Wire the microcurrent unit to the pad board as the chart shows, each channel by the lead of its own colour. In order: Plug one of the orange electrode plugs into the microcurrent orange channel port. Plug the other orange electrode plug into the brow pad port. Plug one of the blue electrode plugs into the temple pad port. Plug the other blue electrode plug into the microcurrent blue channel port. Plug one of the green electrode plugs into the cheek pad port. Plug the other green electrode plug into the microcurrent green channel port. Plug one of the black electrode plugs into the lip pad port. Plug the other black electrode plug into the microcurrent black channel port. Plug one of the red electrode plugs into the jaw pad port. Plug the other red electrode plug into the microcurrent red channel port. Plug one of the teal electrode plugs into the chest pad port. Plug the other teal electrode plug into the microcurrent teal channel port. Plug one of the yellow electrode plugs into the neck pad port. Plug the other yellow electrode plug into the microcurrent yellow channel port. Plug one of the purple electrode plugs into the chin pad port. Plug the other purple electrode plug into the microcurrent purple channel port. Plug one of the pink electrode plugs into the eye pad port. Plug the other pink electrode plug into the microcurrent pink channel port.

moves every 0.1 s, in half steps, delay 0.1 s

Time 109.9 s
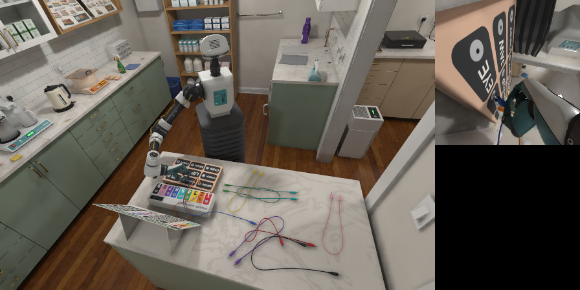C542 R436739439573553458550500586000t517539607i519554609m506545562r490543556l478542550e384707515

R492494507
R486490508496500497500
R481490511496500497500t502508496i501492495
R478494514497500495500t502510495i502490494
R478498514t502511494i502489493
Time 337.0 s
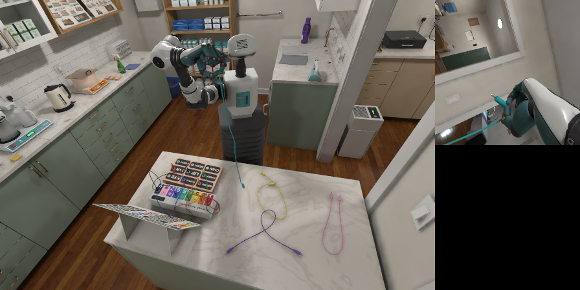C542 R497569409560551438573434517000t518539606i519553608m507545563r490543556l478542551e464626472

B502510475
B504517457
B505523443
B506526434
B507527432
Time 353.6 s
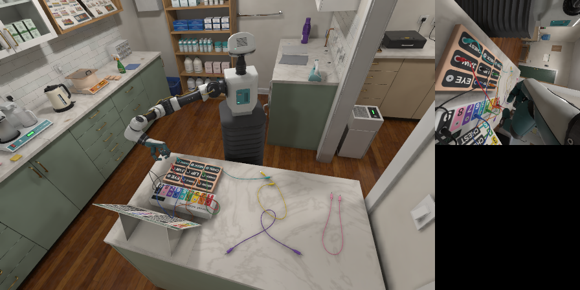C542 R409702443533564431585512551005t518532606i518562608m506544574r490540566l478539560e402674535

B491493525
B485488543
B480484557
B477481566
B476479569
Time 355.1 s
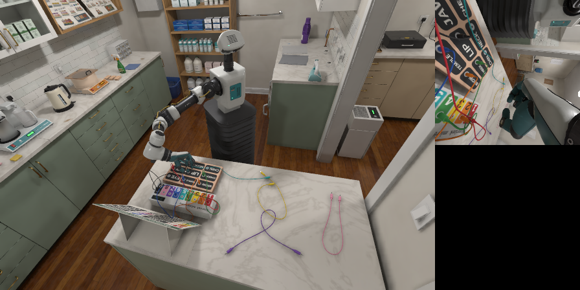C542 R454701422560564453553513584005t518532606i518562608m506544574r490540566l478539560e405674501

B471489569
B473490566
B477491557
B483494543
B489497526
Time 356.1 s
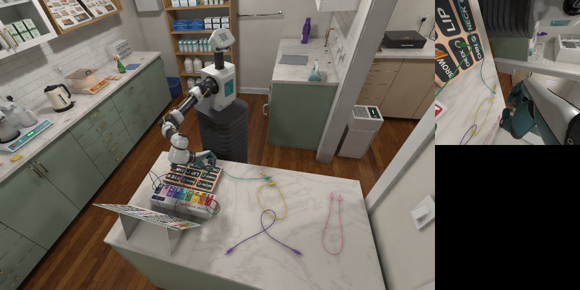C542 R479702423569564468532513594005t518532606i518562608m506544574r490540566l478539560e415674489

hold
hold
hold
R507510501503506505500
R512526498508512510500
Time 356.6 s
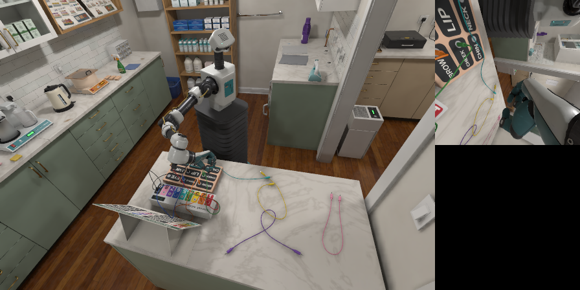C542 R479703423567566467534512593005t518532606i518562608m506544574r490540566l478539560e415674489

R524546494513520516500
R530556493518524520500
R536560491519530522500
R538556490519532522500
R541552491516534521500
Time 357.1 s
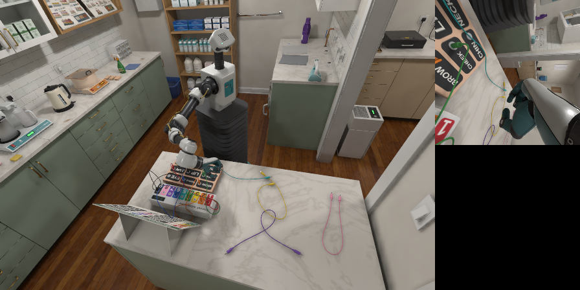C542 R485716421550579465550507586005t518532606i518562608m506544574r490540566l478539560e423686488

R542548493515534519500
R543544495514536517500
R543540495513538516500
R545534495512538514500
R546532497512538514500
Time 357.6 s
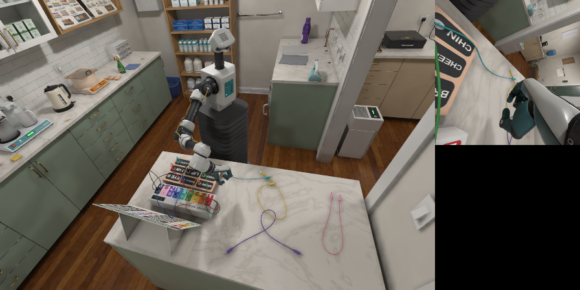C542 R494727419528589463573506568005t518532606i518562608m506544574r490540566l478539560e434697488

R547528499511538512500
R546524500511540512500
R547520502510540510500
R546518504509540509500
R546516504508540507500
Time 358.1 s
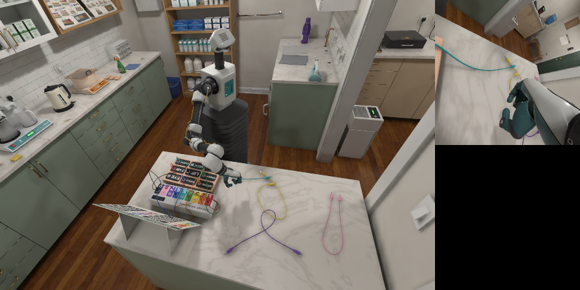C542 R506735418506594467592508539005t518532606i518562608m506544574r490540566l478539560e447707489

R544514505510540506500
R545510507509542504500
R543508508509542504500
R544508510506542503500
R544506510508540502500
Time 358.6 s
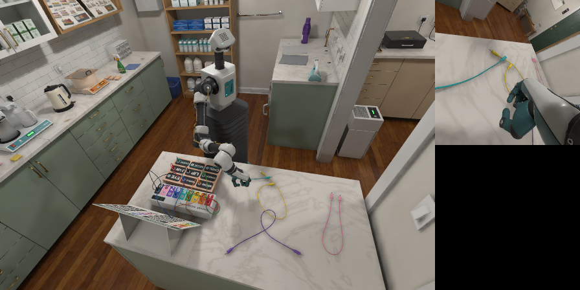C542 R514738419494596475599509510005t518532606i518562608m506544574r490540566l478539560e459713493

R543504511507540501500
R541502512507542501500
R540502514506542499500
R536502515506540499500
R524500510502526499500
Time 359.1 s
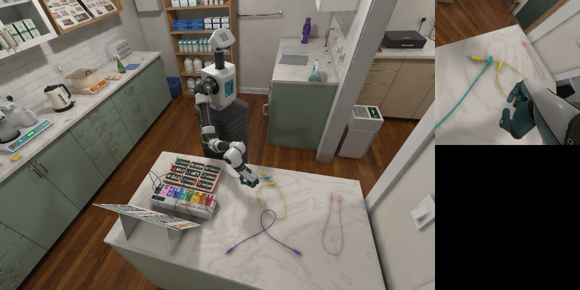C542 R524740422487598484597509477005t518532606i518562608m506544574r490540566l478539560e470718497

R510498506500512500500
hold
hold
hold
hold
R514498508502514499500
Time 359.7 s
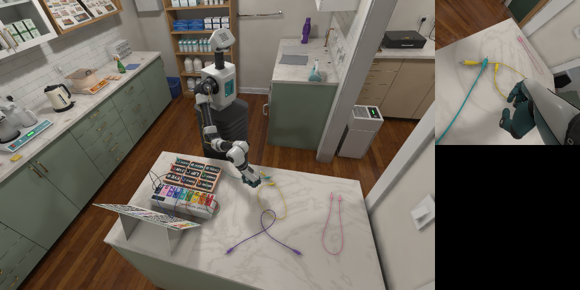C542 R525740423486598485596509472005t518532606i518562608m506544574r490540566l478539560e472718498

R527500512504530498500
R537500518505540497500
R535498517505542497500
R533498518504542495500
R530498518504542495500
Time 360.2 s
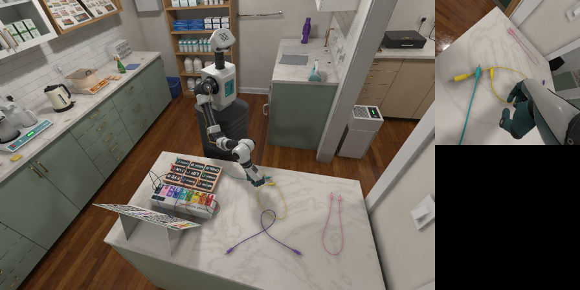C542 R532741426486599494583509446005t518532606i518562608m506544574r490540566l478539560e481721503

R529500520504542495500
R528500521503542496500
R528500521502542495500
R526500522502542495500
R524500523502542495500
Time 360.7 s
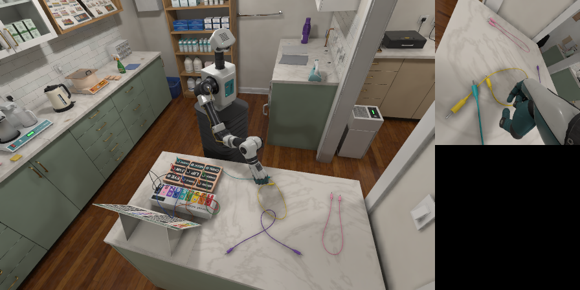C542 R539742431490599502557507418005t518532606i518562608m506544574r490540566l478539560e490723510

R524500523500542496500
R522500524499542494500
R521502525497542495500
R518502524497542495500
R516504525497542495500
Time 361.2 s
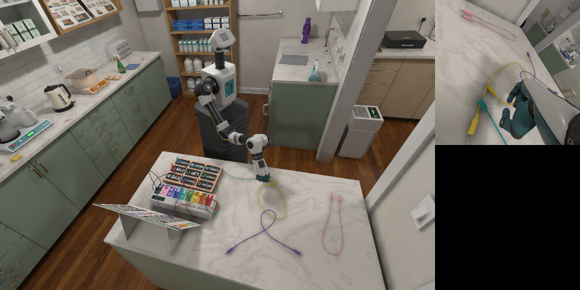C542 R544743436495600503529504404005t518532606i518562608m506544574r490540566l478539560e498724518

R515504526497540495500
R514504529495540496500
R512502525495534496500
R509502520496526497500
R504502511497516499500
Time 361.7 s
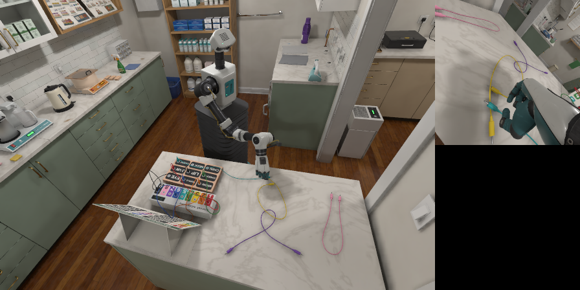C542 R547744441500600501500501400005t518532606i518562608m506544574r490540566l478539560e504725526

R502500508497508499500
hold
hold
hold
R502506504510496501500
R502520504519494501500
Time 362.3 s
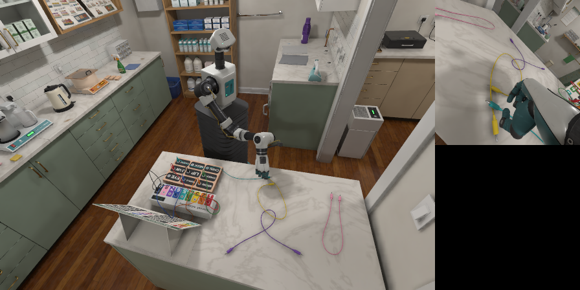C542 R547745442500600500496500400005t518532606i518562608m506544574r490540566l478539560e504725526

R501530502521494500500
R499534503515494498500
R499528503
R499518503
R499508503
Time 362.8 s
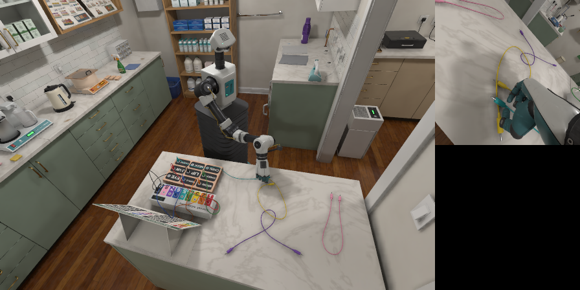C542 R548752442500599512501512401005t518532606i518562608m506544574r490540566l478539560e503724523

hold
hold
hold
hold
Rt500505500i501495500
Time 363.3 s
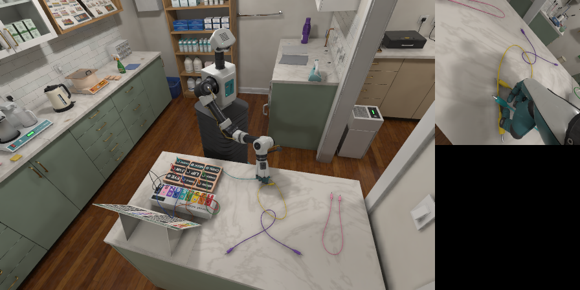C542 R548753442500599512501512401005t518532606i518562608m506544574r490540566l478539560e502724523

hold
Ri500495500
Ri500495500
Ri500495500
Rt500496500
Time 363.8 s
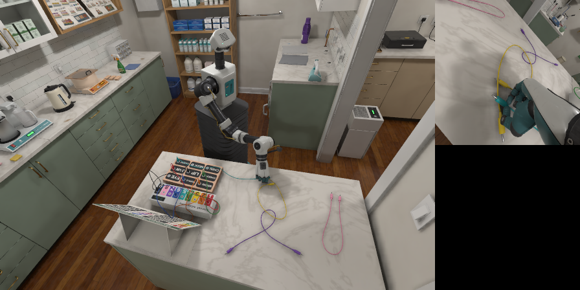C542 R548753442500599512501512401000t518537607i519555609m506544574r490540566l478539560e502724523

Rt500501498i501497497m500500499r500500499l501500499
Rt500506496i501495496m500500497r500500497l501500497
Rt500504497i501497497
Rt500504498i501496498m500500497r500500497l501500497
Ri501495498m500500497r500500497l501501497
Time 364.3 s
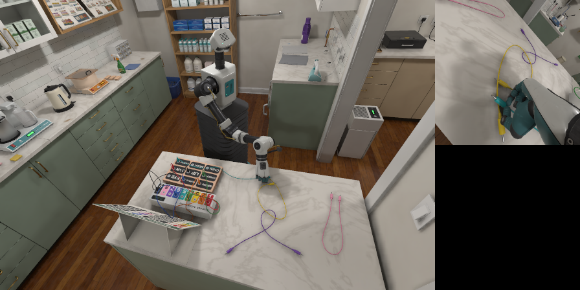C542 R548753442500599512501512401000t518536605i519553607m506544571r490540563l479539557e502724523

Rt501505499m500500497r500500497
Ri501495497m500500497r500500497l500500498
R502494504t501507498i501494497m500500497r500500497l500500498
R502474504t500507497m500500497l500500498
R497452499i501493496m500500497r499501498l500501498
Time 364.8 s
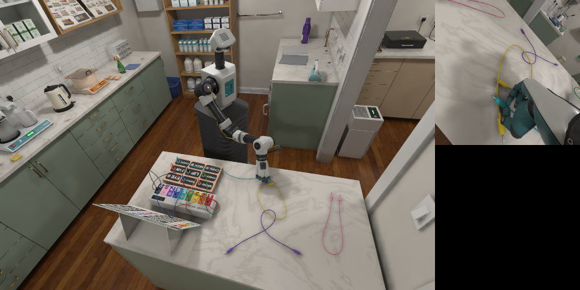C542 R548753442500599512501512401000t518537606i520553608m506544566r491540559l479540553e503724523

R477434488496504502500t501508496i501492495m500500497
R453432473491508505500m500501498r500501498l500501499
R428438457486510508500r500501499l500501499
R415448449484510509500t501509495
R407450447483512511500i502491495r500502499
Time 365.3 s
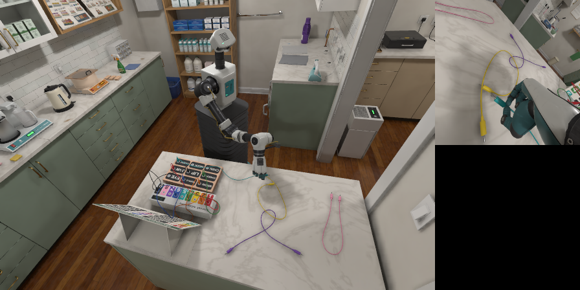C542 R536738434497600505495504400000t518537606i519553608m506545563r490542557l478541551e499723517

R406448449481512511500l500501500
R408442453481512511500
R410438456481510511500t501510495
R413430459480510513500i502490494
R415426462480510513500t501511494
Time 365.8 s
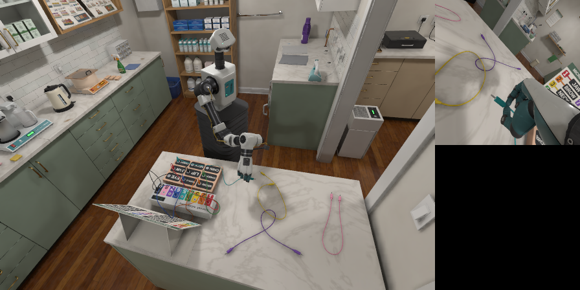C542 R514725422488599490486488402000t518537607i519552608m506545563r490543556l478542551e487722508

R420422467479510512500
R419416469479508512500i502489493
R422412475479508512500
R426406477482508512500t501512494
R430402481481510511500t501512493
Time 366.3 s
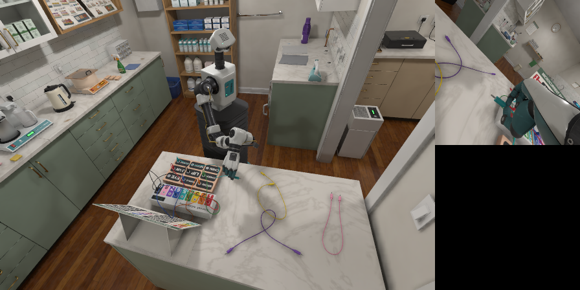C542 R496708414479595476481472406000t518537607i519552608m506545563r490543556l478542551e476718499

R432402485481510511500
R435400490481510511500t501513493i503488492
R437396494481510511500
R440394499481510511500
R440392503482510508500t501513492
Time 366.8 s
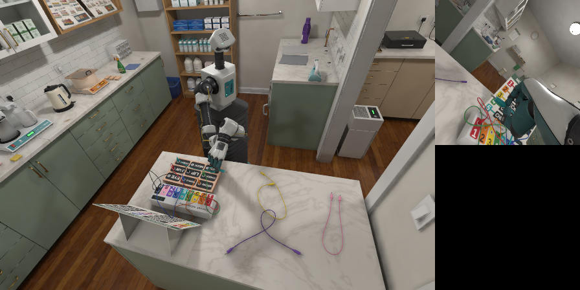C542 R480685410469588464477457413000t518537607i519552608m506545563r490543556l478542551e469710490

R441394510483510507500
R441392512482512505500
R443394518482514505500
R444394522483514502500
R442396527485514502500
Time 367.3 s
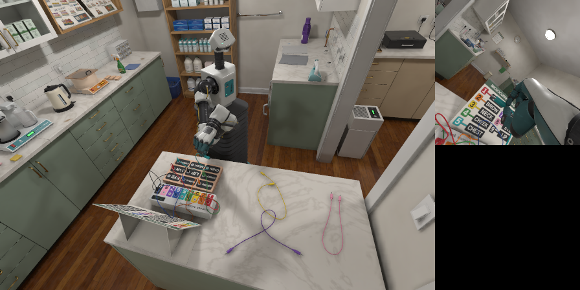C542 R466660411461581456471444423000t518537607i519552608m506545563r490543556l478542551e464700483

R442404532486514499500
R461436524490510499500
R483470514
hold
hold
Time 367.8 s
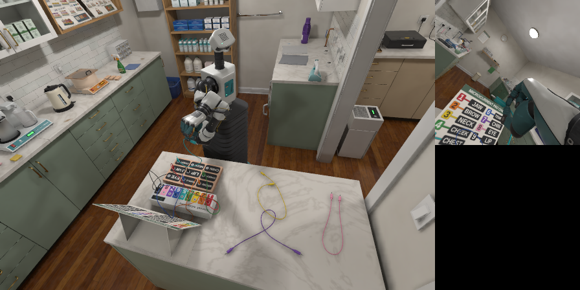C542 R456645415458577453465438430000t518537607i519552608m506545563r490543556l478542551e462693480

hold
hold
hold
R476462518496506500500
R450430534490514499500
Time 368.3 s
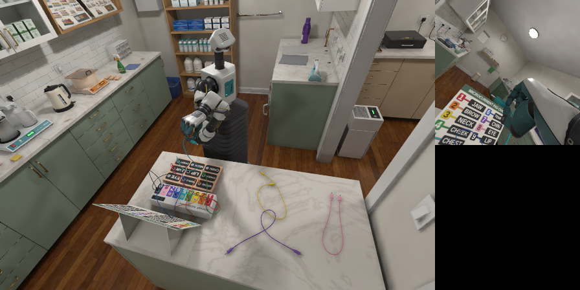C542 R456645415458577453465438430000t518537607i519552608m506545563r490543556l478542551e461692480

R427410550486520496500
R423424551491520496500
R424458535504520503500
R434500513518520508500
R456544483530512513500
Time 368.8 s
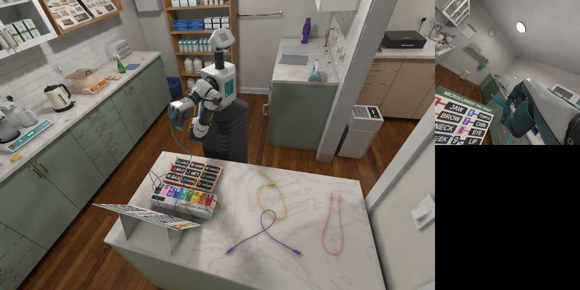C542 R439630424451576456455435438000t518537607i519552608m506545563r490543556l478542551e453683477

R481574465535504517500
R494594455537498518500
R498602455537498518500
R497606458536496516500
R496610463536496515500
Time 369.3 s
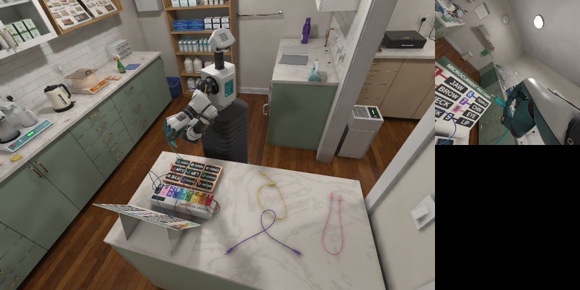C542 R434650416439577481461450423000t518537607i519552608m506545563r490543556l478542551e445690481

R491612471536494515500
R489614476536496512500
R486614483535496513500
R483614486534496511500
R478616494533496509500
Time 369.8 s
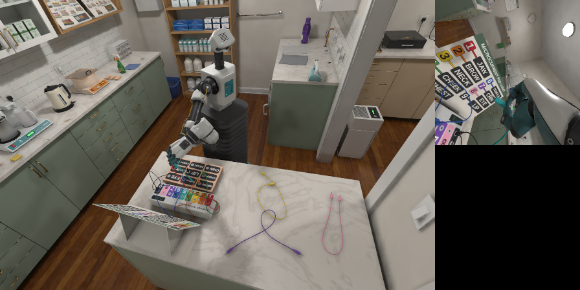C542 R431678409431572500469470410000t518537607i519552608m506545563r490543556l478542551e439698486

R474616498533496509500
R472614507532498508500
R468608513531498506500
R472588515525500504500
R477566513519500505500
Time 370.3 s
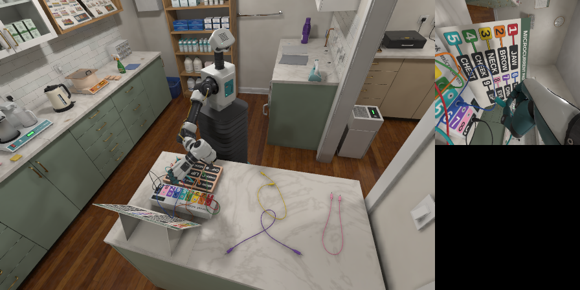C542 R424706410425564517472493404000t518537607i519552608m506545563r490543556l478542551e433703492

R489538509511500503500
R494522506
R499506503503500501500
hold
hold
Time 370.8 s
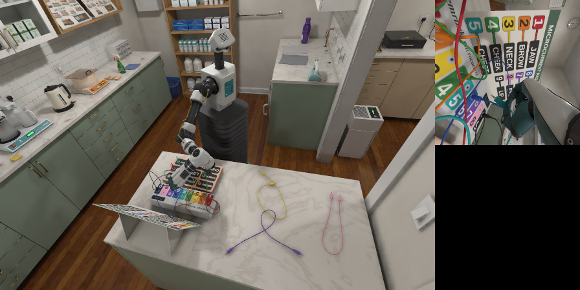C542 R422714411424561522472500404000t518537607i519552608m506545563r490543556l478542551e433705493

hold
hold
R503508501
R504524500
R505544502
R504550503
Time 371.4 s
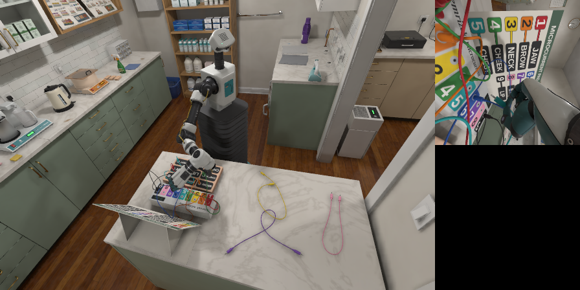C542 R422717411424561522472500404000t518537607i519552608m506545563r490543556l478542551e434707494

R504542503
R501526502
hold
hold
hold
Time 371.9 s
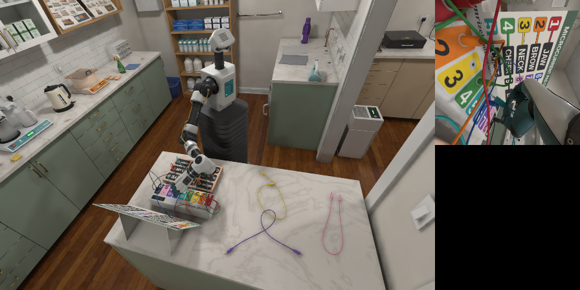C542 R422725411424561522472500404000t518537607i519552608m506545563r490543556l478542551e435709496

R505502504
R509508504
R510514506
R506512503
R500512504
R495510503
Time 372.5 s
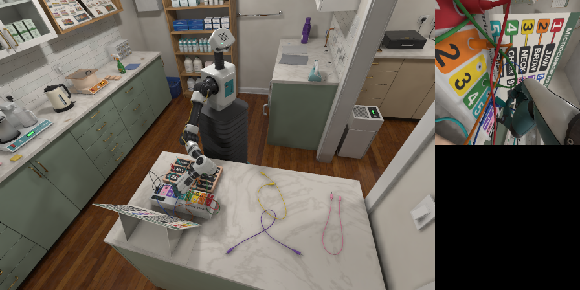C542 R424728411424561522472500404000t518537607i519552608m506545563r490543556l478542551e437711496

R492508502
R493508499
R496506500
R499506503
hold
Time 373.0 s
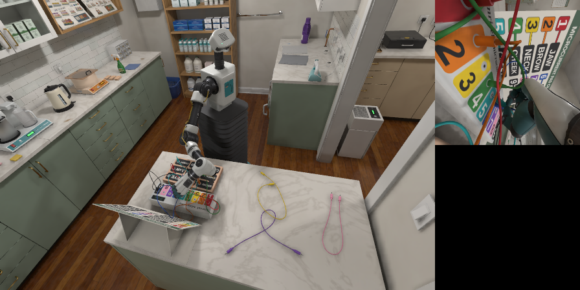C542 R422730411424561522472500404000t518537607i519553609m506545563r490543556l478542551e436711497

hold
hold
hold
hold
R499500503
R497500504
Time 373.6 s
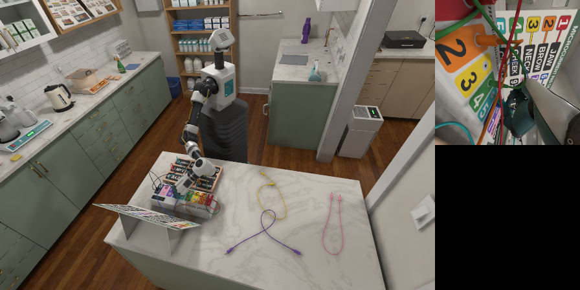C542 R422731411424561522472500404000t518537607i519553609m506545563r490543556l478542551e436711497

hold
R505498502
R511496499501498502500
R517492498501498506500
R522492495504500511500
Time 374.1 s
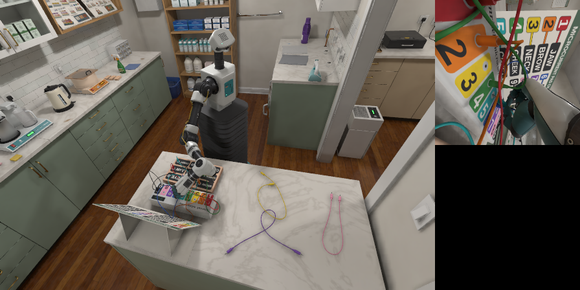C542 R423730411423559522473500404000t517538606i519553609m506545563r490543556l478542551e437712497

R529494491504500516500
R533498489505500518500
R535500490506498519500
R530504493506498515500
R522506495505498509500
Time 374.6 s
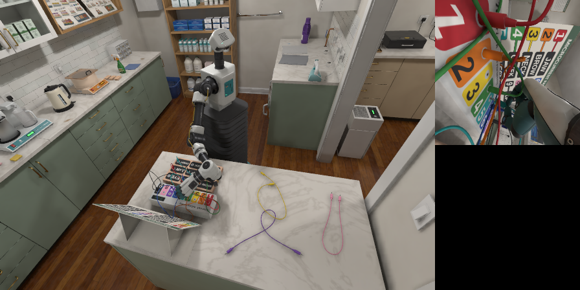C542 R428727409416548524472499404000t516538606i519553609m506545563r490543556l478542551e450714494

R514508497i503486491
R511508499503500501500
hold
hold
hold
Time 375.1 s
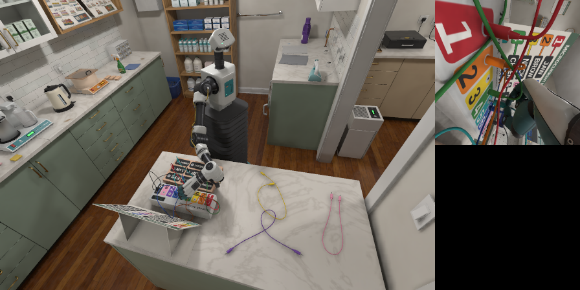C542 R429727408415546524472500404000t516538607i519553609m506545563r490543556l478542551e452713494

R505512504t504516491i504485489
R503516505t504517489i504483487
R503522505t504518489
R505526504i504482487
R506530503
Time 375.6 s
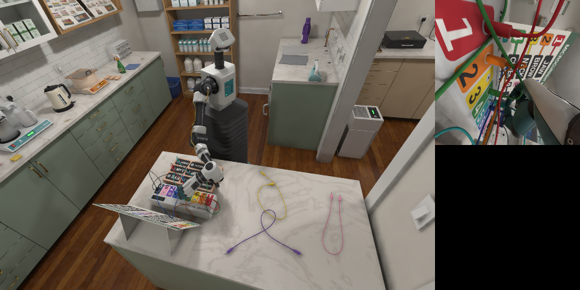C542 R428727408414546524472499404000t516538607i519553609m506545563r490543556l478542551e451714494

R508534502
R510534501
R512536500
hold
hold
